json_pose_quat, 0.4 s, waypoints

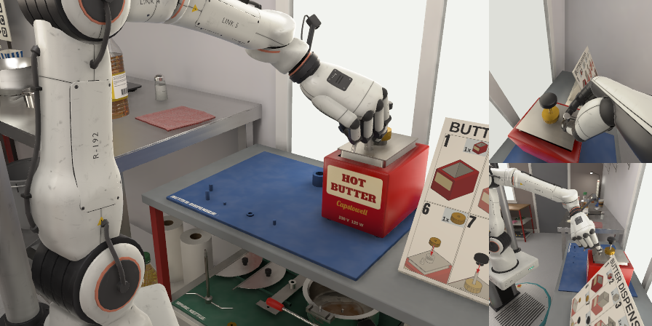R 631 194 211, 46 24 -85, 49 -87 1, 2, tips 23 49 176, 24 82 178, 9 64 89, -14 61 79, -31 59 72. Base. Camera 69 -598 552, 32 86 -39, 93 -35 -3
{"arm": {"position": [0.631, 0.194, 0.211], "rotation": [0.062, -0.931, -0.244, -0.264], "gripper": 0.002, "thumb": [0.023, 0.049, 0.176], "index": [0.024, 0.082, 0.178], "middle": [0.009, 0.064, 0.089], "ring": [-0.014, 0.061, 0.079], "little": [-0.031, 0.059, 0.072]}, "base": [0.000, 0.000, 0.000]}

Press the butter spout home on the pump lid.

{"arm": {"position": [0.631, 0.194, 0.215], "rotation": [0.061, -0.933, -0.244, -0.259], "gripper": 0.000, "thumb": [0.025, 0.080, 0.164], "index": [0.028, 0.051, 0.165], "middle": [0.009, 0.063, 0.090], "ring": [-0.015, 0.060, 0.080], "little": [-0.030, 0.059, 0.073]}}
